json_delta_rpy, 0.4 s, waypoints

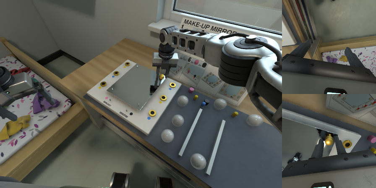R 592 -66 67, 0 0 -100, 1 -100 0, 34. L 300 385 156, 0 0 -100, -61 79 0, 104. Base. Head 5 52. Camera 115 6 508, 61 5 -79, 8 -100 0

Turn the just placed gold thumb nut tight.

{"right": {"position": {"x": 0.2, "y": -0.9, "z": 0.6}, "rotation": {"roll": 0.0, "pitch": -0.1, "yaw": 54.7}}, "left": {"position": {"x": 0.3, "y": -0.7, "z": 0.5}, "rotation": {"roll": -0.2, "pitch": -0.2, "yaw": 0.1}}, "head": {"pan": -0.2, "tilt": -0.1}}
